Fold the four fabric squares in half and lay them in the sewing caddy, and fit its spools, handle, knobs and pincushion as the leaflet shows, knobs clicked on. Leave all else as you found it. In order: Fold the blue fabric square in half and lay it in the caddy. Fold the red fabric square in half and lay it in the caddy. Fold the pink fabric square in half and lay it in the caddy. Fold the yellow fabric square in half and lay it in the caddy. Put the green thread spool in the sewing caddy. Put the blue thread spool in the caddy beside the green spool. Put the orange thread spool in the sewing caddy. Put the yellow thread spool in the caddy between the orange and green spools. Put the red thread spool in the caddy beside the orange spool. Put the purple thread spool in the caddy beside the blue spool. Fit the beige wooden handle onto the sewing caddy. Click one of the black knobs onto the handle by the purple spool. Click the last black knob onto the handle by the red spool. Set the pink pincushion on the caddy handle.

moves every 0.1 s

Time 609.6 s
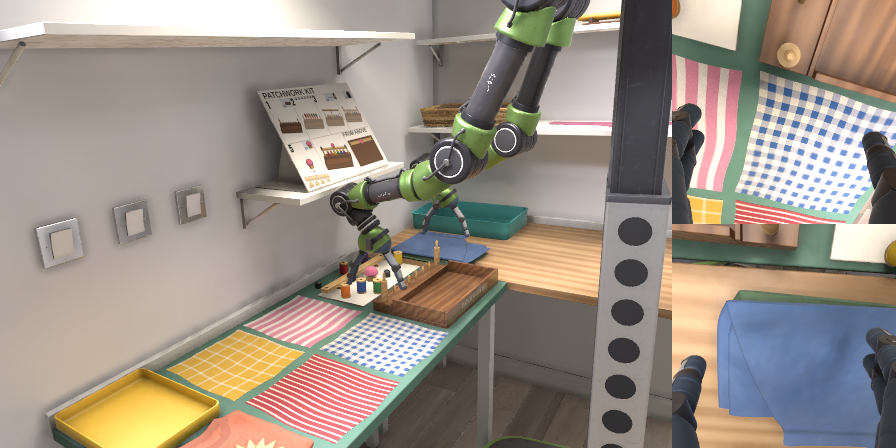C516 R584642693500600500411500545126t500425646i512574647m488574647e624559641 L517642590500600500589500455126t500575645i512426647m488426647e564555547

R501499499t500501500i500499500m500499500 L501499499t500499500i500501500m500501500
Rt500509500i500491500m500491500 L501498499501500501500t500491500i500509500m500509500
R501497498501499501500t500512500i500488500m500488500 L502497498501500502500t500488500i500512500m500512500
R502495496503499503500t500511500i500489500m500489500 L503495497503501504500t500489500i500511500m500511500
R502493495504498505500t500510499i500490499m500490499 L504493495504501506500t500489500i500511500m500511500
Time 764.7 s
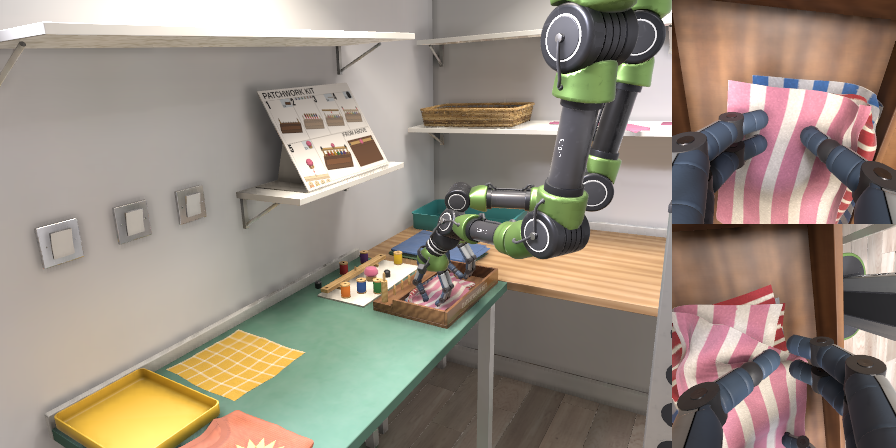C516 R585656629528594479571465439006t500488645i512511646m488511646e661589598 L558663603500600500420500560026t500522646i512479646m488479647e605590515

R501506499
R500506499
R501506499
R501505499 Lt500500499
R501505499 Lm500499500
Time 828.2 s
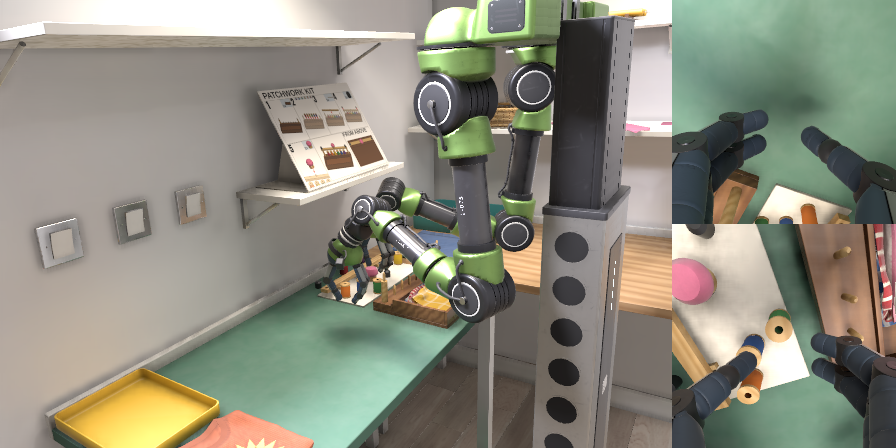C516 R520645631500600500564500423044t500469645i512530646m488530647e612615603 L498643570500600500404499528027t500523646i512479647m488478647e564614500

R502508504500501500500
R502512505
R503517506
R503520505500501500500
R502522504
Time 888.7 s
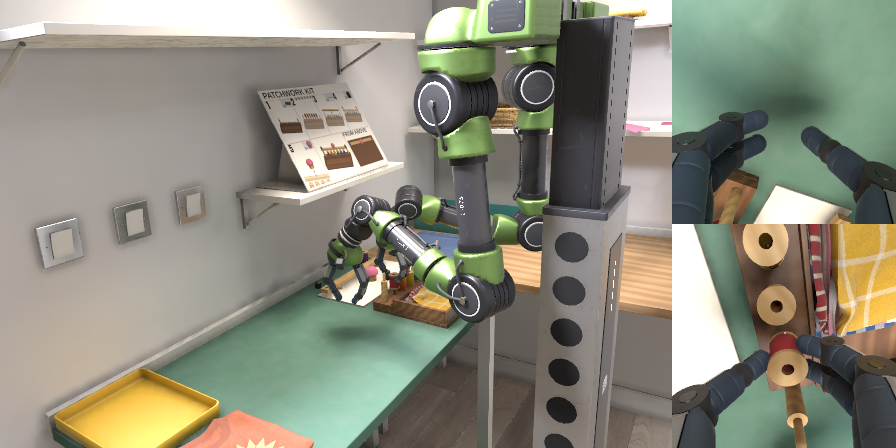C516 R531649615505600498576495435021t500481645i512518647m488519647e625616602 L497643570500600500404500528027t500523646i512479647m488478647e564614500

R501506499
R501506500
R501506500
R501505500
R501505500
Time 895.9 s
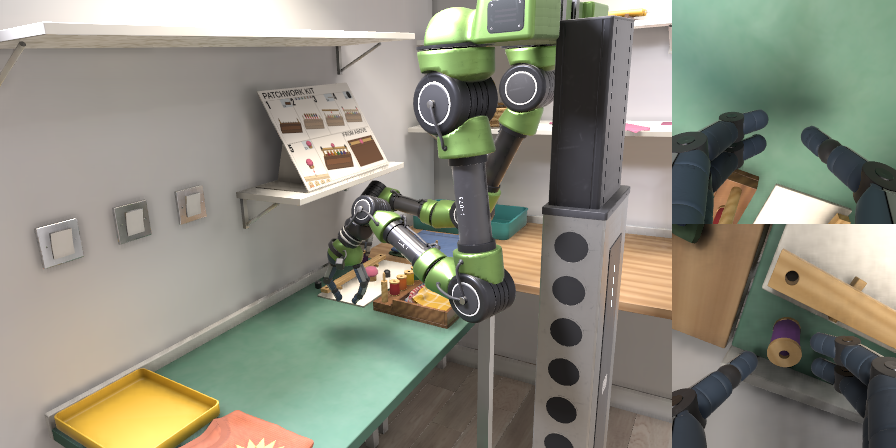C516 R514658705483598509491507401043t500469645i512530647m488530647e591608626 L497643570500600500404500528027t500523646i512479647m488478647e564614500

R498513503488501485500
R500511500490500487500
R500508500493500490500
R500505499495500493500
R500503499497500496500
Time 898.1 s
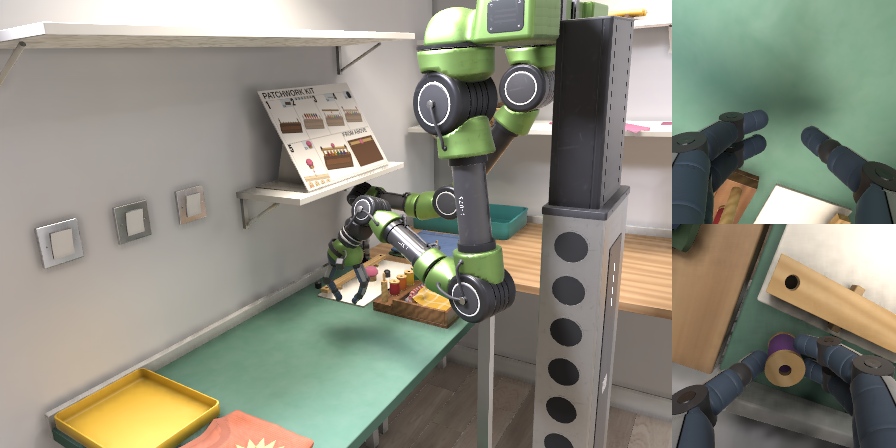C516 R514662705500600496491496400022t500479646i512516647m488520647e580600635 L498643570500600500404500528027t500523646i512479647m488478647e564614500

Rt500513496i500495498m500492498
Rt500511496
Ri500493497m500491497
hold
Rm500490497
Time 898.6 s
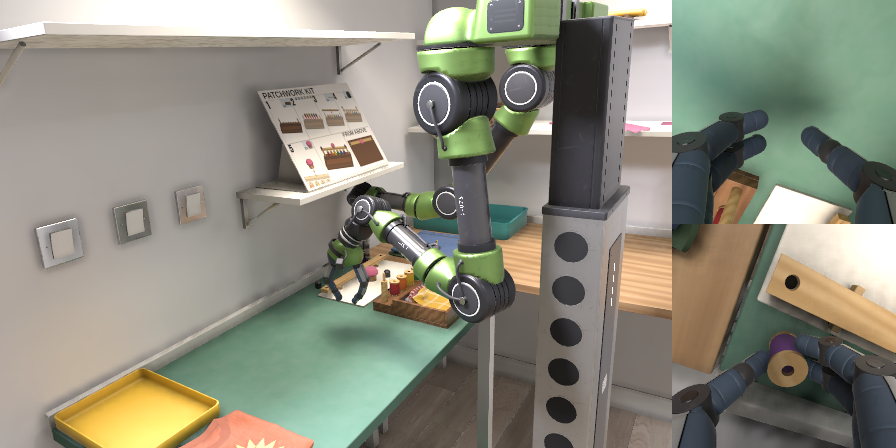C516 R514662705500600496491496400019t500482645i512517646m488520647e580600635 L498643570500600500404500528027t500523646i512479647m488478647e564614500

hold
Rt500510497
Ri500492498
Rt500511496m500489496
R501497499501500501500
R501495499502500503500i500492497
R501492498505500506500t500512496
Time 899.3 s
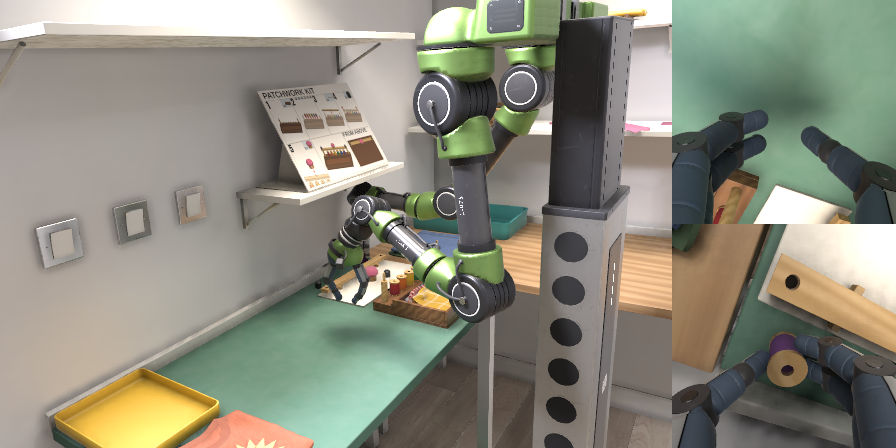C516 R514662705499600497491497400019t500481645i512517647m488520647e581601634 L497643570500600500404500528027t500523646i512479647m488478647e564614500

R502490498507500509500
R502487497509499512500i500491497
R503484495511499515500m500489496
R505483493514498516500t500513495
R507482491516497516500m500488496
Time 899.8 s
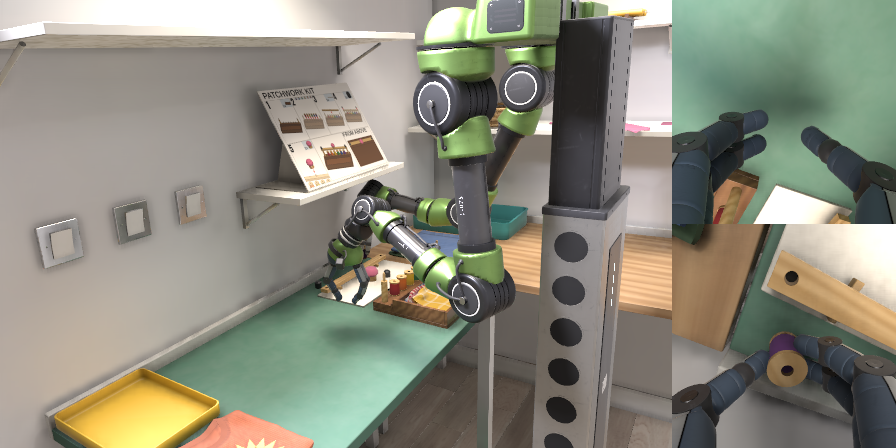C516 R515657704482598510492508401019t500482645i512516646m488520647e590607626 L498643570500600500404500528027t500523646i512479647m488478647e564614500

R508483490515496514500
R509484488513495511500
R511487486509495506500
R514490483506494502500
R519491479504493500500
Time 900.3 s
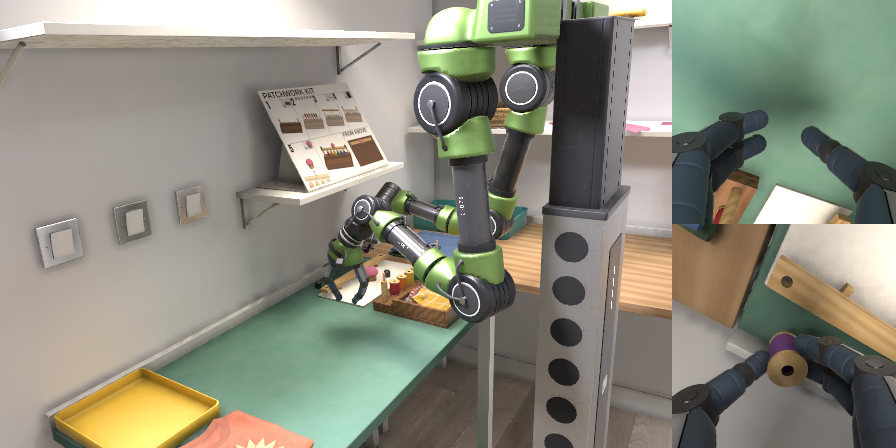C516 R518651700468592524496524403019t500482645i512516646m488520647e603613616 L498643570500600500404500528027t500523646i512479647m488478647e564614500

R523493476504492499500
R525494474503491498500
R526494474503491497500
R525494475502491496500
R524495476501490495500
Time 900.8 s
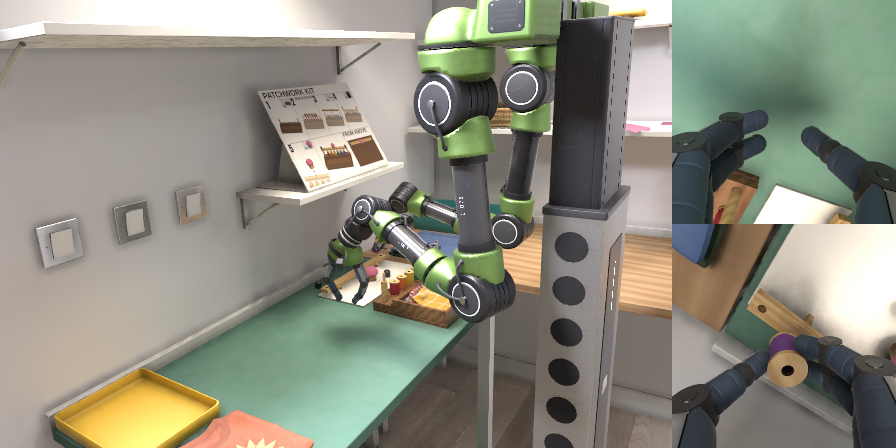C516 R528648690468592524509528404019t500482645i512516646m488520647e614615607 L498643570500600500404500528027t500523646i512479647m488478647e564614500

R524496476499490493500
R524496476498489491500
R524496476497489489500
R523495477496489489500
R523496477495489489500
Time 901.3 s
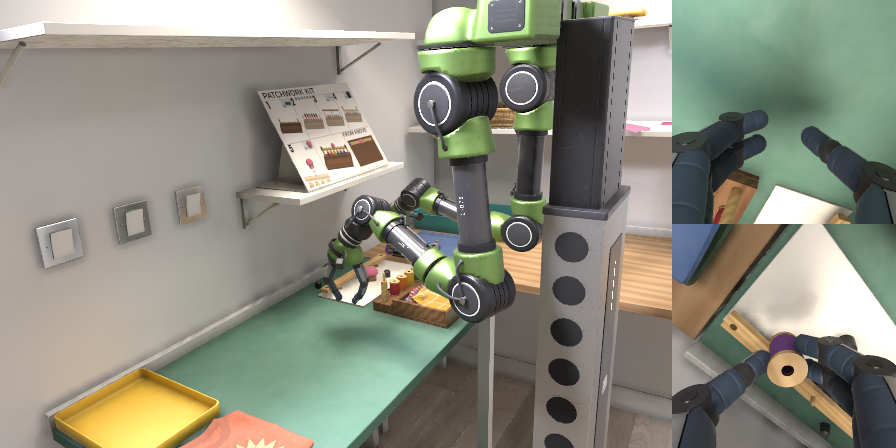C516 R537647680476596518526524406019t500482645i512516646m488520647e621616601 L498643570500600500404500528027t500523646i512479647m488478647e564614500

R523495478495490489500
R524495478495490489500
R524495478494490489500
R524495478494489489500
R524495478493490489500
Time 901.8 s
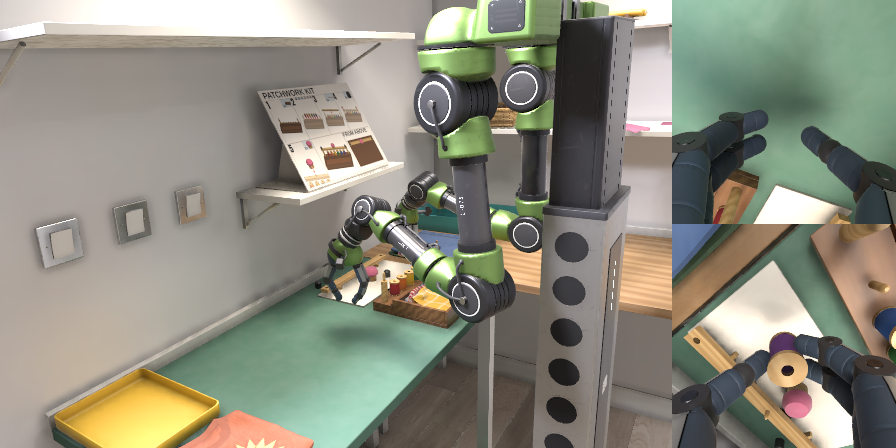C516 R546645672488599509540513409019t500482645i512516646m488520647e624616598 L498643570500600500404500528027t500523646i512479647m488478647e564614500

R525495478494491490500
R525496479494492491500
R526498480494493493500
R526500480495495495500
R525502482496496496500
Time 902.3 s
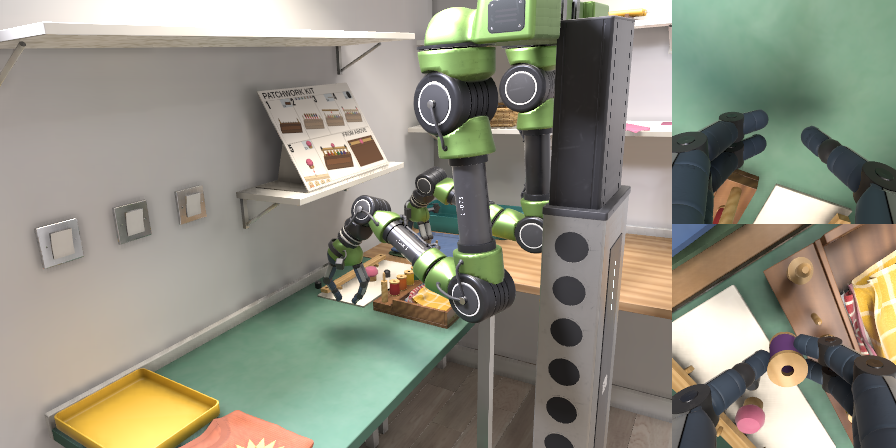C516 R557644663501600499552499415019t500482645i512516646m488520647e628615595 L497643570500600500404500528027t500523646i512479647m488478647e564614500

R522502485497497497500
R517502488497498498500
R512502492
R507501495
hold
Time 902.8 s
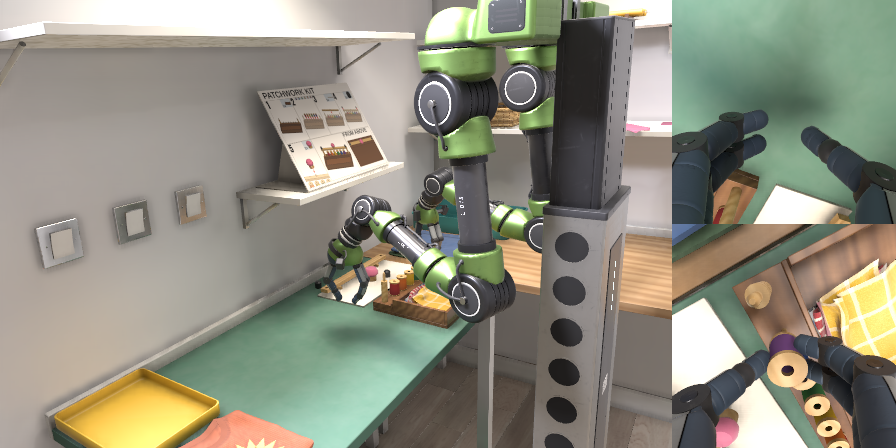C516 R563645658504600496555494416019t500482645i512516646m488520647e632614591 L498643570500600500404500528027t500523646i512479647m488478647e564614500

hold
R501500499
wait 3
R501502500
R501504500
R501505500
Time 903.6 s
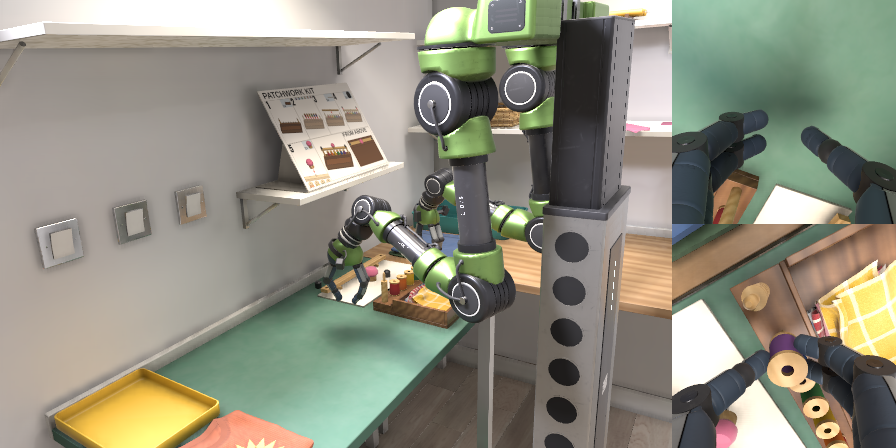C516 R564646658504600496555494416019t500482645i512516646m488520647e633614590 L498643570500600500404500528027t500523646i512479647m488478647e564614500

R501506500
R501506499
R501506499
R500505499
R500505500
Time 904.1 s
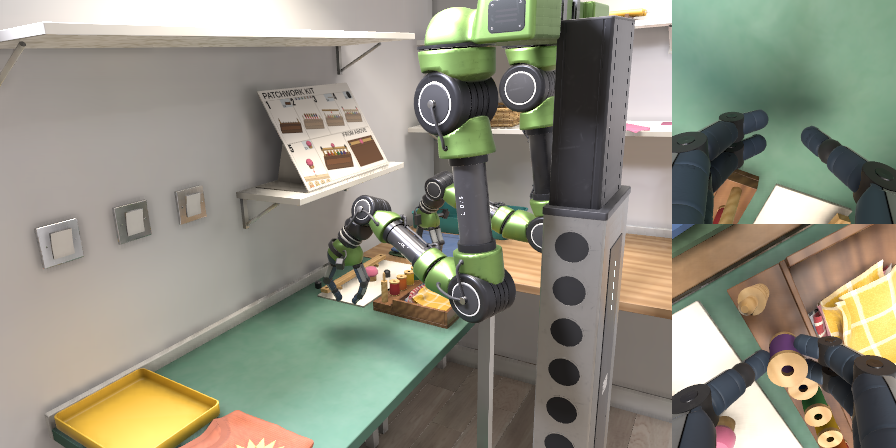C516 R564648658504600495555494416019t500482645i512516646m488520647e633614590 L498643570500600500404500528027t500523646i512479647m488478647e564614500

R500505500
R501505500
R501506499
R501506499
R500506499
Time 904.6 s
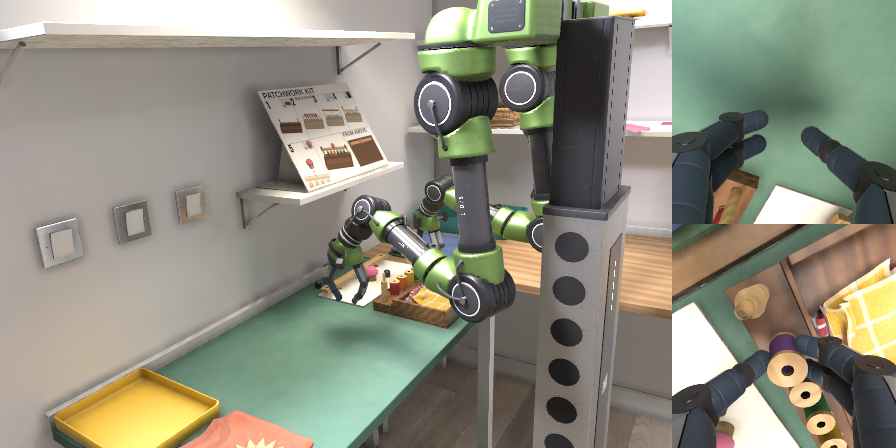C516 R564651658504600495555494416019t500482645i512516646m488520647e634614589 L498643570500600500404500528027t500523646i512479647m488478647e564614500

R500505499
R500505500
R501505500
R501505500
R501505499
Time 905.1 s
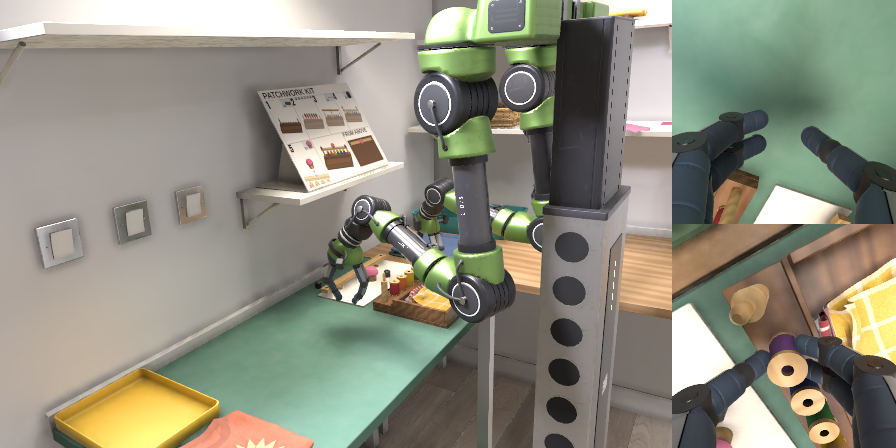C516 R564653658504600496555494416019t500482645i512516646m488520647e634614589 L498643570500600500404500528027t500523646i512479647m488478647e564614500

R501506499
R501506499
R501506499
hold
R501499500
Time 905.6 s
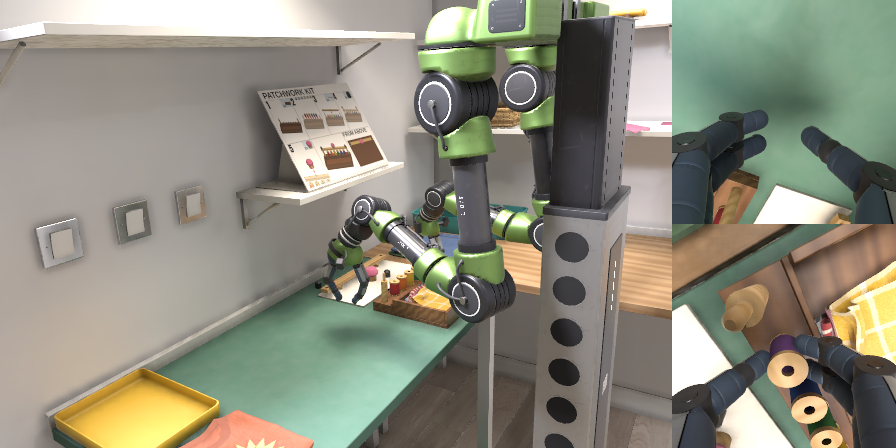C516 R564655658503600496555495416019t500482645i512516646m488520647e635614589 L498643570500600500404499528027t500523646i512479647m488478647e564614500

hold
hold
R500500499
hold
hold
Rt500510497m500490497
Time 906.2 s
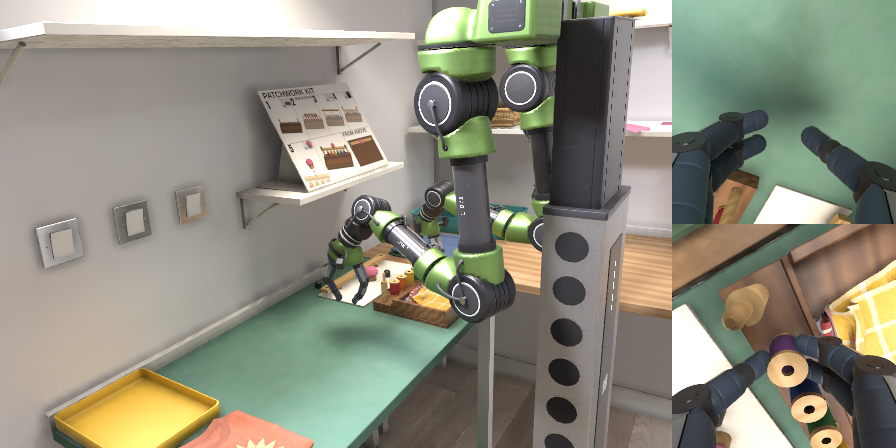C516 R564655658504600496555494416021t500481645i512517647m488520647e634614589 L498643570500600500404499528027t500523646i512479647m488478647e564614500

Rt500504499i500496499m500496499
Rt500499500i500501500m500501500
R501500500t500498500i500502500m500502500
Rt500497500i500503500m500503500
Rt500496500i500504500m500504500
Rt500490500i500511500m500509500
Rm500507500
hold
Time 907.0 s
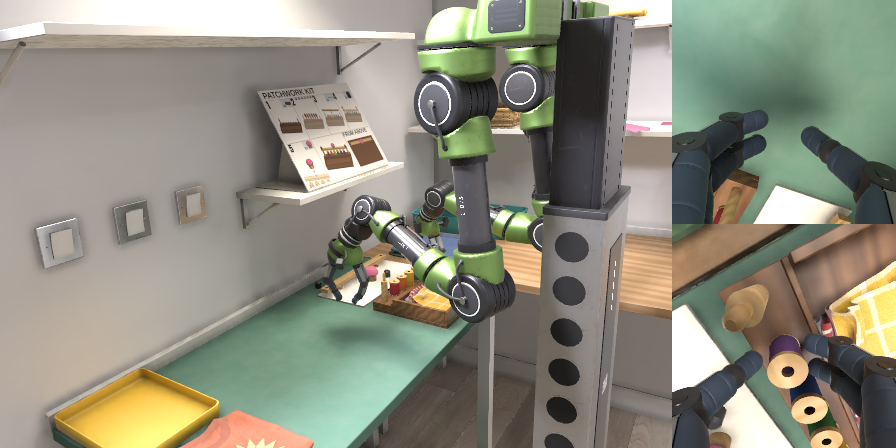C516 R564655658504600496555494416038t500472645i512526647m488528647e634614589 L498643570500600500404500528027t500523646i512479647m488478647e564614500

hold
hold
hold
R500495499
R500490499
R500482499501500500500
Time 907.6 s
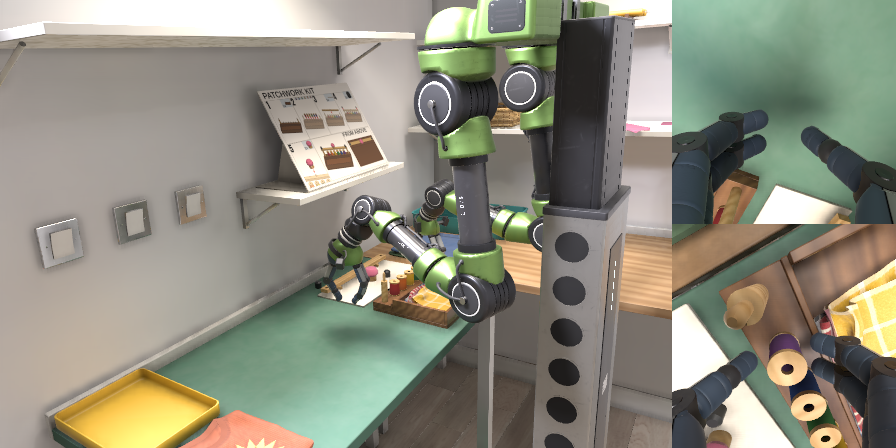C516 R564654658504600496555494416043t500469645i512529647m488530647e634614589 L498643570500600500404500528027t500523646i512479647m488478647e564614500

R501477500
R500477500
R499480500501500500500
R492487499502499501500
R484493498503498503500
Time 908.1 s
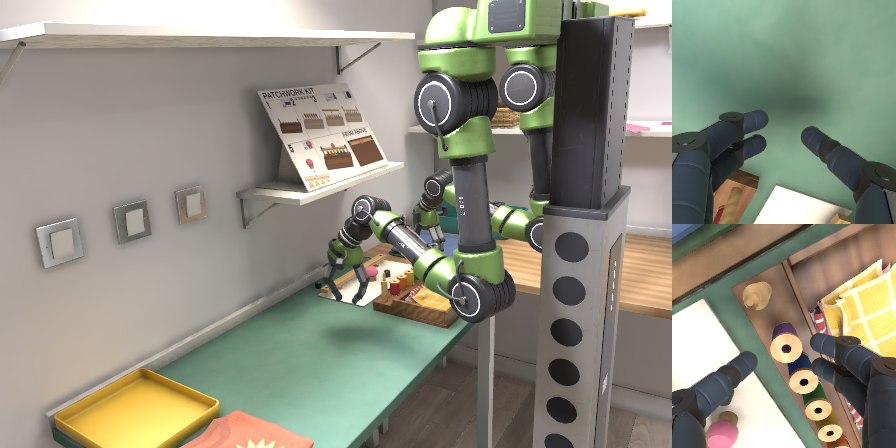C516 R563646658503600497555496416043t500469645i512529647m488530647e633614591 L498643570500600500404500528027t500523646i512479647m488478647e564614500

R474497497503497504500
R466499496504496506500
R461499496505495507500
R459500496505494507500
R460500494505494507500
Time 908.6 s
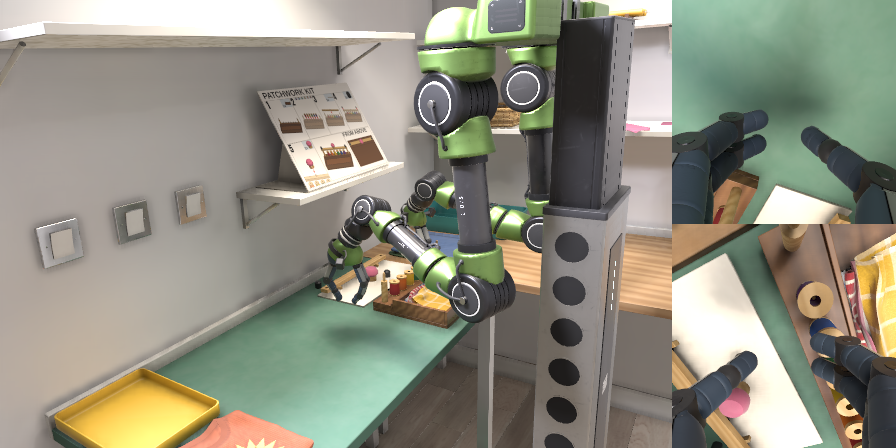C516 R550646657496600503560505420043t500469645i512529647m488530647e631615595 L498643570500600500404500528027t500523646i512479647m488478647e564614500

R462500493505494506500
R465500492505494506500
R466501490505494506500
R466502489506494507500
R466503488506493507500
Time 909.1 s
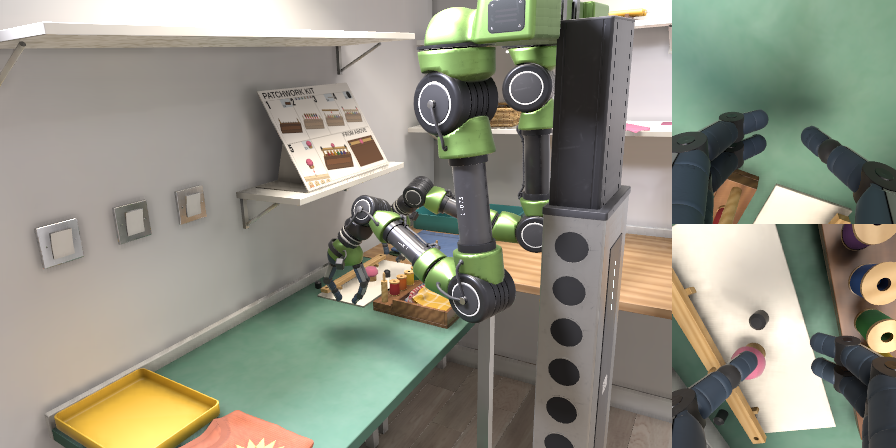C516 R534646654488599510565515426043t500469645i512529647m488530647e627615598 L497643570500600500404500528027t500523646i512479647m488478647e564614500

R466504488506493507500
R467504489506493506500
R467504490505493505500
R468505492505493504500
R469506495504494503500
